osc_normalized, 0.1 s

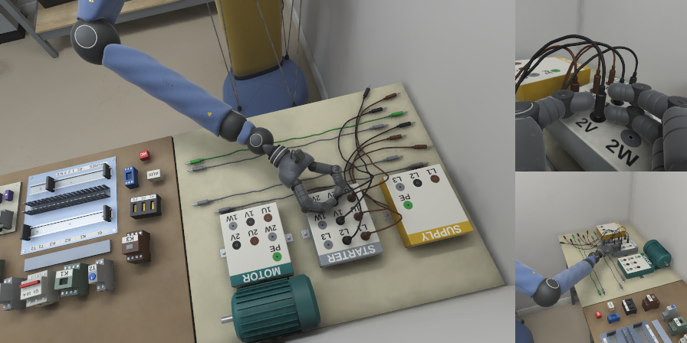R 1016 -86 76, 85 51 -10, 52 -85 7, 13, tips 0 -19 159, 15 17 160, -15 15 159. Camera 1202 -291 846, -40 4 -92, 31 95 -9

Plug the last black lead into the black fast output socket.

[0.001, 0.002, 0.014, 0.000, 0.000, 0.000, 0.80, 0.000, 0.000, 0.000, 0.000, 0.000, 0.000, 0.000, 0.000, 0.000]
